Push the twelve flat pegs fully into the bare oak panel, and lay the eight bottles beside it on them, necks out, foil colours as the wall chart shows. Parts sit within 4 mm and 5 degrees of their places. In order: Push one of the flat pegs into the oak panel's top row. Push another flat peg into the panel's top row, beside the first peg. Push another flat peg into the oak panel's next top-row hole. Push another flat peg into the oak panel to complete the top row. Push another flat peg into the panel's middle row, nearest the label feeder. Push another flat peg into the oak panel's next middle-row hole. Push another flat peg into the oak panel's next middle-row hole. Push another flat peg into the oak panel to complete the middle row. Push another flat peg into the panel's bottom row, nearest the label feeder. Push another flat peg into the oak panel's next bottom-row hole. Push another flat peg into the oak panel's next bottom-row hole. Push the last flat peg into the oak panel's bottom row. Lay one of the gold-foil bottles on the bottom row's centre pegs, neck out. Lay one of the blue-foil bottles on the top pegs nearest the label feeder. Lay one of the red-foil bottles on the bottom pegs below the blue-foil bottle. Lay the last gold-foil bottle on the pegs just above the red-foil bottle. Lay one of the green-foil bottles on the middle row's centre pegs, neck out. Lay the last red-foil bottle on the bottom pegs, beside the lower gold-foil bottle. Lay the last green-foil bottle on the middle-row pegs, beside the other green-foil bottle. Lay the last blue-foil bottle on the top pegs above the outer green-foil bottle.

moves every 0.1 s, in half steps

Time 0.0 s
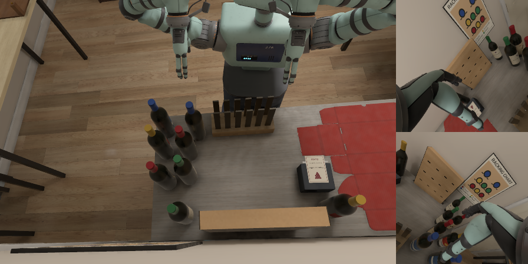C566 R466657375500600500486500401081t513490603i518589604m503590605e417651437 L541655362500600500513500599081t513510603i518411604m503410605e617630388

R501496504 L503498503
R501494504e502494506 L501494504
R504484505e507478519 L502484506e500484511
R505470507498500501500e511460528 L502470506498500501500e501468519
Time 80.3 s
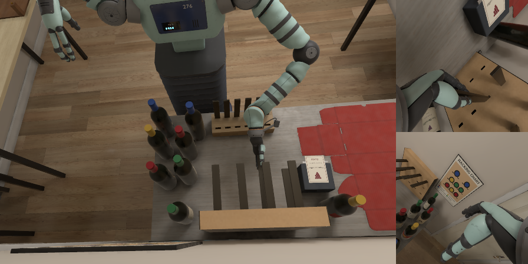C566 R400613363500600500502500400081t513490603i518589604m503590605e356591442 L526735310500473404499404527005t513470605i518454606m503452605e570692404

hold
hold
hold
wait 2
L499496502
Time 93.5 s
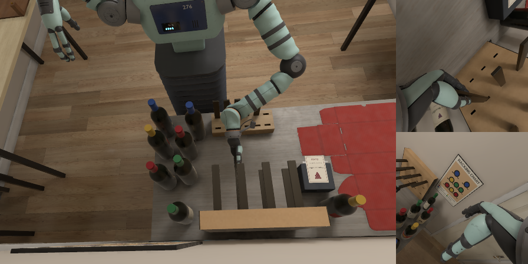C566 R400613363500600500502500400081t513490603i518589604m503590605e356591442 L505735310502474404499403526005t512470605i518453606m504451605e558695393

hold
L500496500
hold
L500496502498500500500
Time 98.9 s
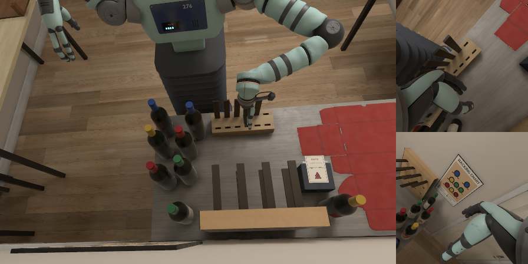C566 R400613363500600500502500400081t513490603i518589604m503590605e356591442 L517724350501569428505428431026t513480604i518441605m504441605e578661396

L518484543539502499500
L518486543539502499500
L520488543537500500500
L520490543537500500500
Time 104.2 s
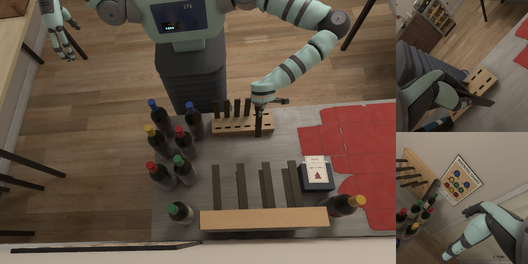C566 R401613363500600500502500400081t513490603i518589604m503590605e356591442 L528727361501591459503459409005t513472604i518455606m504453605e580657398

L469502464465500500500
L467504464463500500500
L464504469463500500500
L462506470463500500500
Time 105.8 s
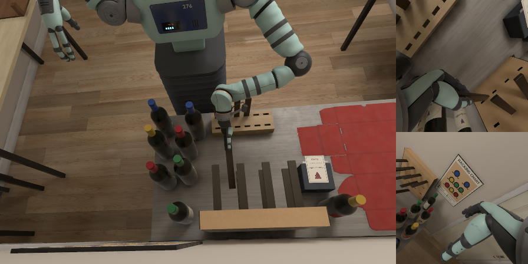C566 R400613363500600500502500400081t513490603i518589604m503590605e356591442 L495732327503507400504400493005t514472605i518455606m504454605e559689390

L463510463463500500500
L462508460465500500500
L463508457469500501500
L467508456480500501500
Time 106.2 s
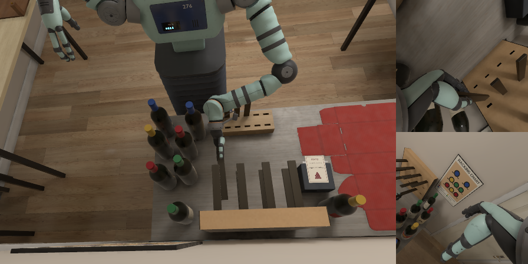C566 R400613363500600500502500400081t513490603i518589604m503590605e356591442 L487734318503482402504402518005t514472605i518455606m504454605e548696388

L476504458487500499500
L488500468
L497498480e489488486
L501498487
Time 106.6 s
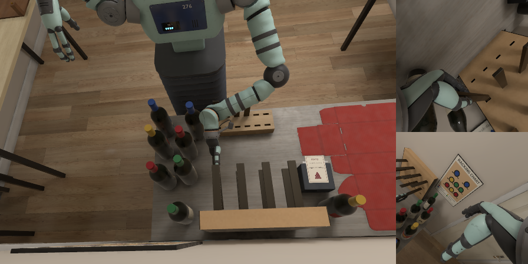C566 R400613363500600500502500400081t513490603i518589604m503590605e356591442 L484735310504476403503403524005t514472605i518455606m504454605e542696384

L502498491
Lt500494498
hold
hold
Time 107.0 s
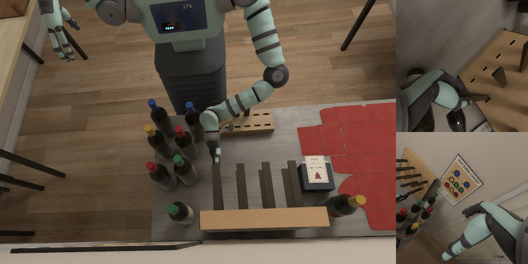C566 R400613363500600500502500400081t513490603i518589604m503590605e356591442 L484735308503477403503403523005t513472605i518455606m504454605e542695383

L496490499499500496500
L491486498499500494500
L493490496499500496500
L499494494
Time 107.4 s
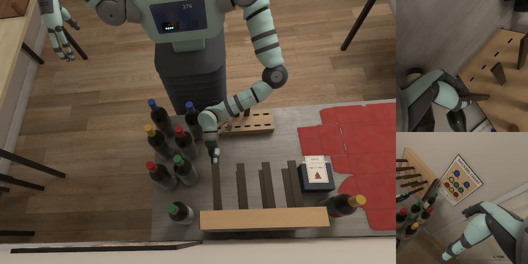C566 R400613363500600500502500400081t513490603i518589604m503590605e356591442 L483733307503476403500403524005t513472605i518455606m504454605e540695383

L501496498
hold
hold
hold
L501496498
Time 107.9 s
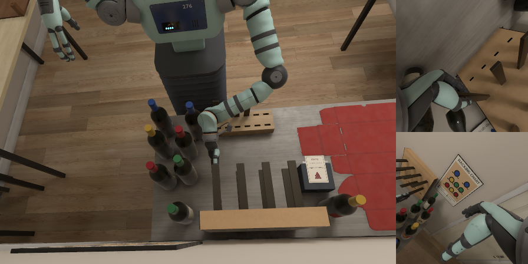C566 R400613363500600500502500400081t513490603i518589604m503590605e356591442 L483733307503476403500403524005t513472605i518455606m504454605e540694382

L503496493
L502496489
L501496487
hold
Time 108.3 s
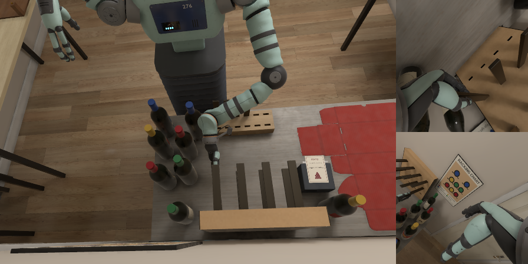C566 R400613363500600500502500400081t513490603i518589604m503590605e356591442 L483733304503476403500403524005t513472605i518455606m504454605e539693381

hold
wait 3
L502498501
hold
hold
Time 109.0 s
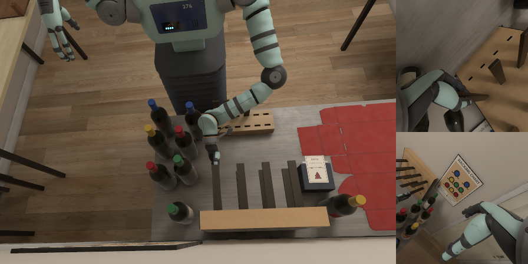C566 R400613363500600500502500400081t513490603i518589604m503590605e356591442 L483733304503476403500403524005t513472605i518455606m504454605e539693381

hold
L506502492496504499500t500490497i499507498m500502499
L512506481494508499500t501485495i499510497m500504499
L512502471494506501500t501484494i499510496m500504498
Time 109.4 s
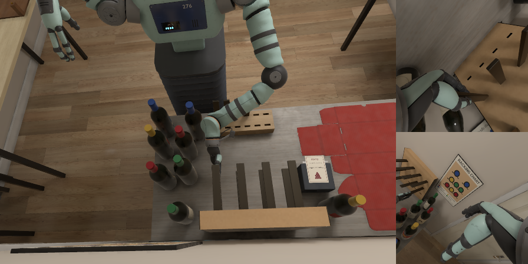C566 R400613363500600500502500400081t513490603i518589604m503590605e356591442 L484734301499474404501404526004t513471605i518455606m503454605e539693381

L504498466i499510496
L501496471
L501496477t501488496i499508497m500503499
L501496485t500496499i500503499m500501500
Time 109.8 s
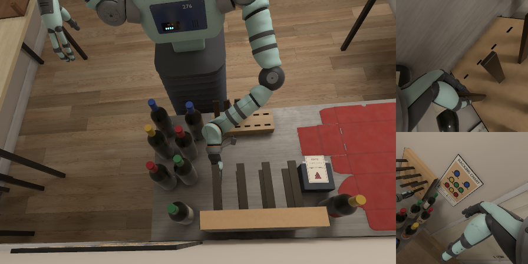C566 R400613363500600500502500400081t513490603i518589604m503590605e356591442 L484735294499473404502404527004t513472604i518455606m503454605e537691379

L501496494t500501500i500499500m500499500
L503496495500500500500t500501500i500498500m500498500
Lt500501500i500498500m500497500
Lt500502500i500498500m500497500
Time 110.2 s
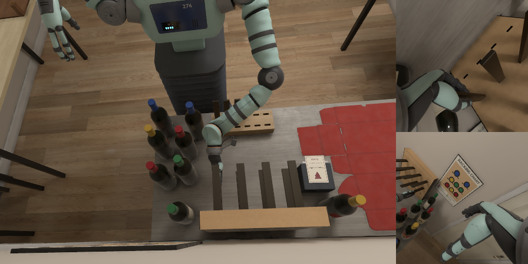C566 R400613363500600500502500400081t513490603i518589604m503590605e356591442 L485735293499473404502404527009t513474605i519453606m503452605e536691378

Lt500505500i500493500m500494501
L501496504t500508500i500485500m500490501
L500496529t500505500i499490499m500492500
L499496560
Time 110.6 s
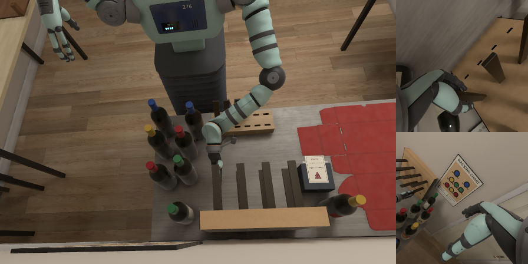C566 R400613363500600500502500400081t513490603i518589604m503590605e355591442 L485735297499473404502404527026t513480605i518441605m503443605e537691379

L503494583504502501500
L507492595508504500500e551508527
L514490587516506500500e554492522
L521488571527508500500
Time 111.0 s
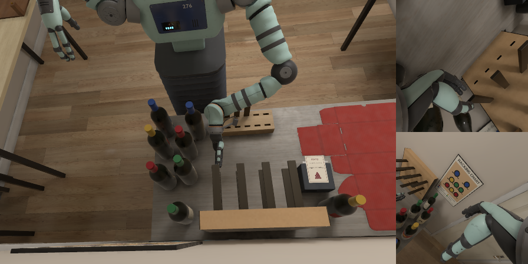C566 R400613363500600500502500400081t513490603i518589604m503590605e355591442 L486734316495484401503401516027t513480605i518441605m503442605e548692385

L523486554531510501500
L523486546533508503500
L522484544533508503500
L524482544535508502500
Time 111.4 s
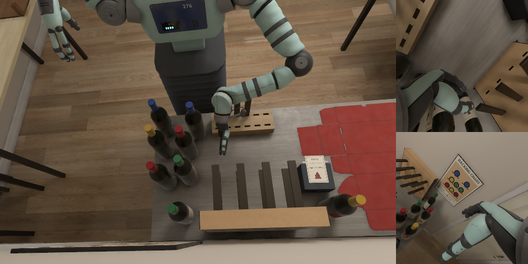C566 R400613363500600500502500400081t513490603i518589604m503590605e355590442 L491732327489509401504401490027t513480605i518441605m503442605e559684387

L524482544535506502500
L526482541535506502500
L526482541536504504500
L524482542536502504500
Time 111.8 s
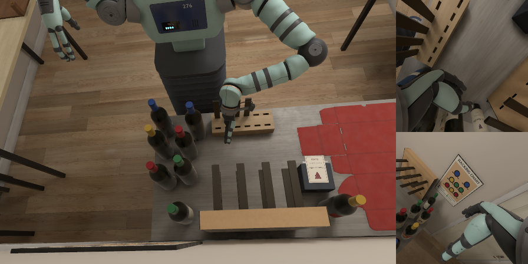C566 R400613363500600500502500400081t513490603i518589604m503590605e355590442 L497729336485535407506407464027t513480605i518441605m503442605e567672388

L522482540537502502500
L522480540537502500500
L522480540537502500500i500501500
L522482540537500502500
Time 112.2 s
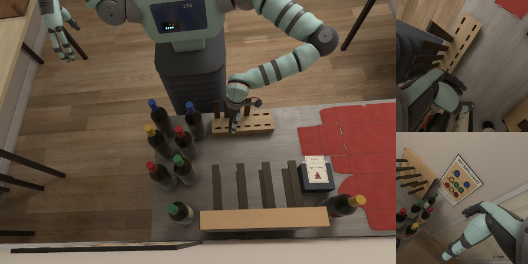C566 R400613363500600500502500400081t513490603i518589604m503590605e356590442 L502727345483558421506420440026t513480605i518441605m503442605e572661389

L522482540537498500500
L520484541536498498500
L520486541536498498500
L522486540536498498500
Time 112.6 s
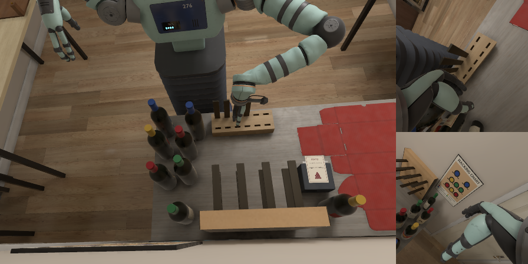C566 R400613363500600500502500400081t513490603i518589604m503590605e355590442 L506724355485578439506439421026t513480605i518442605m503442605e574654390

L520486543538498495500
L520488543537500493500
L520488541536500494500
L520490541536498494500
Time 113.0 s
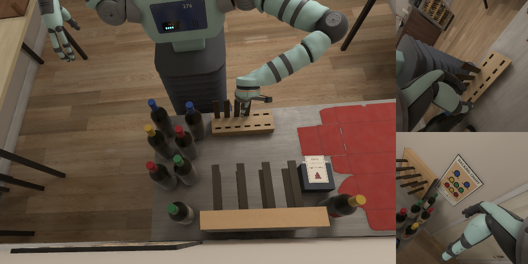C566 R400613363500600500502500400081t513490603i518589604m503590605e356590442 L511723364489592462504462408026t513480605i518442605m503442605e574649390

L520492541537498491500
L520492541537500490500
L520494543535500490500
L523498546535500490500
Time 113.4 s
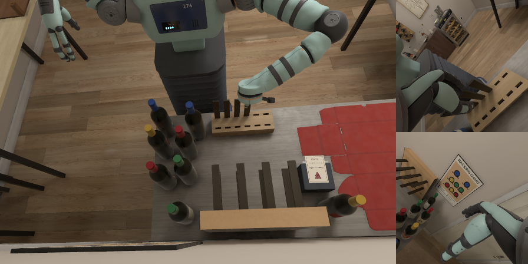C566 R400613363500600500502500400081t513490603i518589604m503590605e356590442 L516722374496599488503488401026t513480605i518442605m503442605e573647389

L523506548527500492500
L521514546519500494500
L514512534511502495500
hold
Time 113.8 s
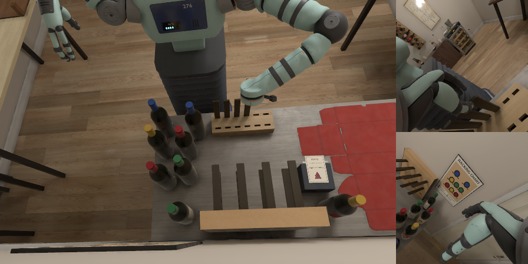C566 R401613363500600500502500400081t513490603i518589604m503590605e355590442 L520725383500600500502500400026t513480605i518442605m503442605e574649390

hold
hold
hold
hold
hold
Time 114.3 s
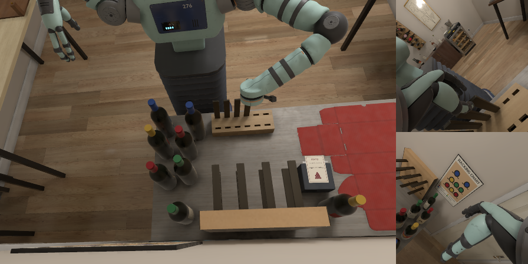C566 R400613363500600500502500400081t513490603i518589604m503590605e356590442 L520725382500600500502500400026t513480605i518442605m503442605e573649389

hold
L500522502
L499546502
L498554500
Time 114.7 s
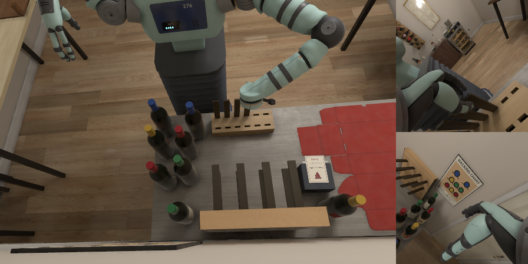C566 R400613363500600500502500400081t513490603i518589604m503590605e355590442 L520732382500600500502500400026t513480605i518442605m503442605e573653389

L500554502e490532492
L500548502
L499538502
L499520504
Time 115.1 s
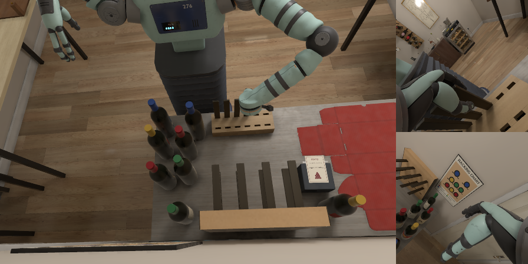C566 R400613363500600500502500400081t513490603i518589604m503590605e356591442 L520742382500600500502500400026t513480605i518442605m503442605e571660387

hold
hold
Lt500496500i500501500m500502500
Lt500494500i500504500m500505500
L500498500
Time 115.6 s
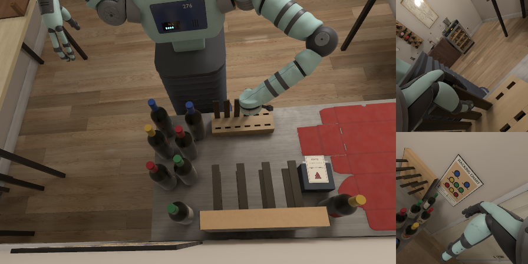C566 R400613363500600500502500400081t513490603i518589604m503590605e356591442 L520742382500600500502500400021t513477605i518443605m503444605e571660387

Lt500495500i500504500m500505500
Lt500495500i500504500m500505500
Lt500495500i500504500m500505500
Lt500495500i500504500m500505500
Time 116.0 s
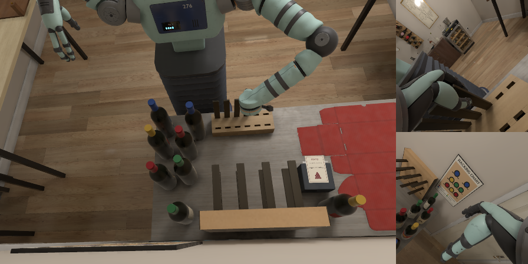C566 R400613363500600500502500400081t513490603i518589604m503590605e356591442 L520743382500600500502500400010t513471605i518448605m503450605e571660387

Lt500495500i500504500m500505500
Lt500498500i500504500m500501500
Lt500500499i500504500
Lt500496499i500501500m501502499
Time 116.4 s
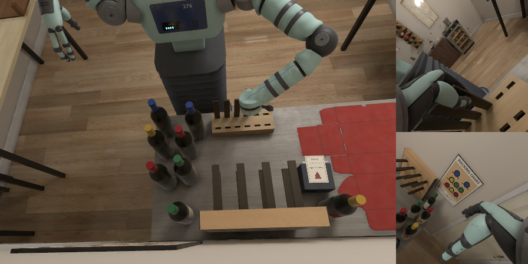C566 R400613363500600500502500400081t513490603i518589604m503590605e356591442 L520742382500600500502500400006t513470605i518452605m503452606e571660387

Lt500492498i500501499m501503499
L500494502m500503499
L500474502t500494498i500502499
L500450502
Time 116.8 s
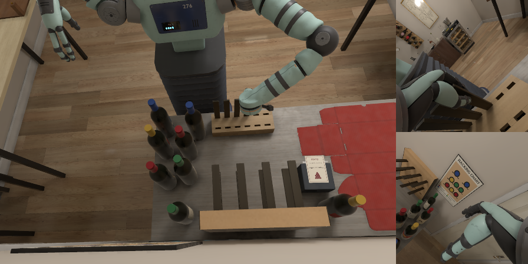C566 R400613363500600500502500400081t513490603i518589604m503590605e356591442 L520740382500600500502500400005t513469605i518451605m503452606e571659387

L504436493498498499500
L510434481494498499500
L519452465484500500500
L526474453471500499500
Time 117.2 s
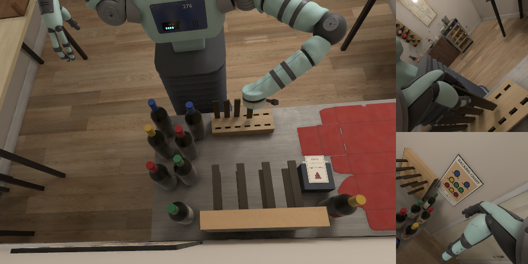C566 R400613363500600500502500400081t513490603i518589604m503590605e356591442 L522728377500600493502493400005t513469605i518451605m503452606e574650390

L528486454465500500500
L525492459465500500500
L522498462465500498500
L521504464463500498500
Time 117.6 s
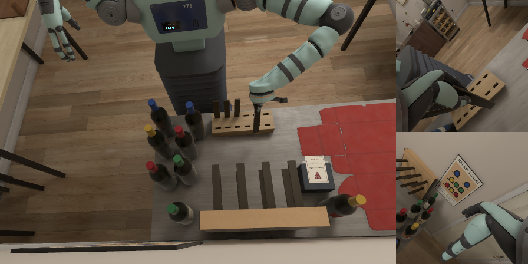C566 R401613363500600500502500400081t513490603i518589604m503590605e356591442 L528727366501594467502467406005t513469605i518451605m503452606e579647396

L521508464463500498500
L519512467465500500500
L519518467465500500500
L519522467463500498500
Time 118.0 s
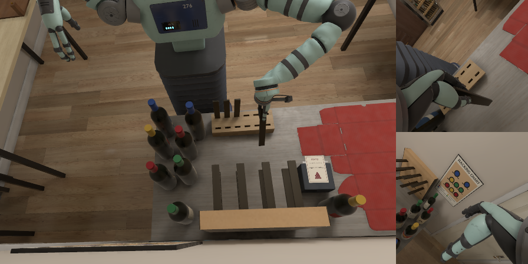C566 R400613363500600500502500400081t513490603i518589604m503590605e356591442 L533730357501582443502443418005t513469605i518451605m503452606e582650401

L516526472463500498500
L514530472463500500500
L514532472463500500500
L513534475463500498500
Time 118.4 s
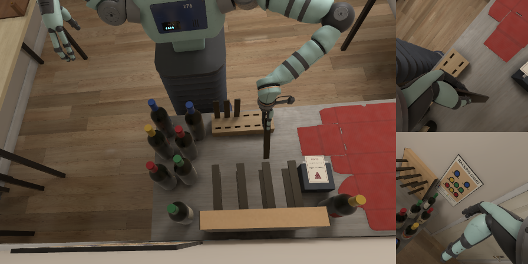C566 R401613363500600500502500400081t513490603i518589604m503590605e356591442 L536737349502564423502423436005t513469605i518451605m503452606e584656405

L512534473463500498500
L512534473463500500500
L512534471463500500500
L514534470463500498500
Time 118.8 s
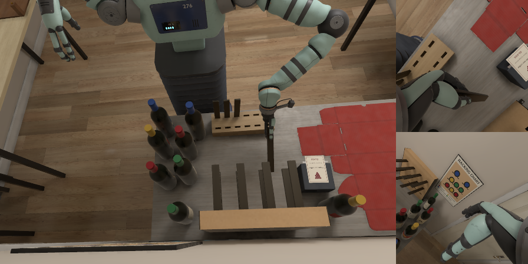C566 R401613363500600500502500400081t513490603i518589604m503590605e356591442 L539744341502540409501409460005t513469605i518451605m503452606e584666408

L513534468463500498500
L511534469463500500500
L511532467463500500500
L512532464463500500500
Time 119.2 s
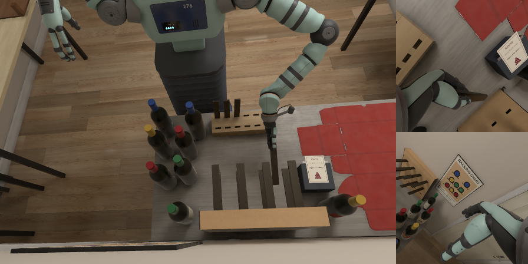C566 R401613363500600500502500400081t513490603i518589604m503590605e356591442 L542751333502514401501401486005t513469605i518451605m503452606e582679412

L512532464463500498500
L512530464463500498500
L511530458463500500500
L512530452467500499500e451566499
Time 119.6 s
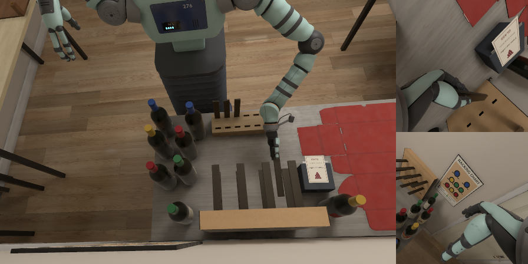C566 R401613363500600500502500400081t513490603i518589604m503590605e356591442 L545757323502486401500401514005t513469605i518451605m503452606e575694415

L510524453475500500500e451548485
L506516454485500499500
L502508463
L498502474498498500500
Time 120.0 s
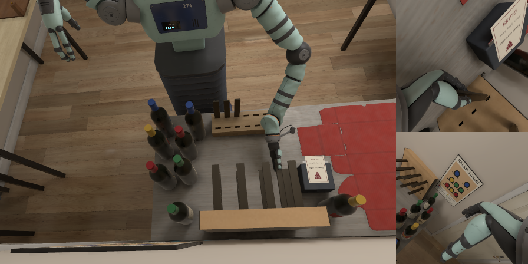C566 R401613363500600500502500400081t513490603i518589604m503590605e355590442 L547761313501474403500403526005t513469605i518451605m503452606e566701411

L498498484
L500496490
hold
hold
